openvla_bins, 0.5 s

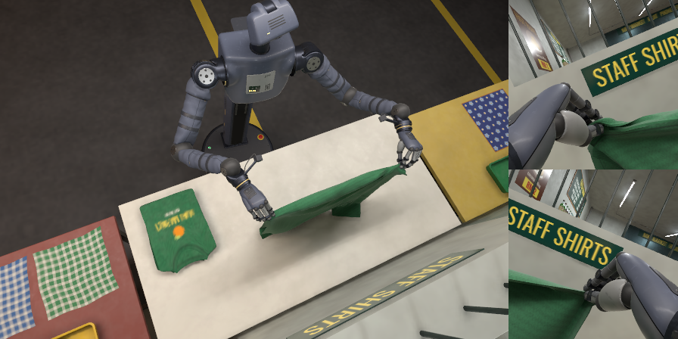R 59 162 1155, 49 71 50, 35 37 -86, 0, tips 15 41 125, 22 51 126, 4 50 124, -12 46 122, -28 49 109. L 601 -17 1289, -13 93 35, -34 -38 86, 0, tips 16 -36 125, 22 -51 126, 2 -49 126, -13 -47 122, -27 -49 109. Base. Camera 1584, 11 -35 -93

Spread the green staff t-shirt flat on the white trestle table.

133 115 86 123 131 128 0 128 128 128 128 128 128 128 128 128 128 128 128 128 128 128 133 112 86 123 129 127 0 128 128 128 128 128 128 128 128 128 128 128 128 128 128 128 128 128 128
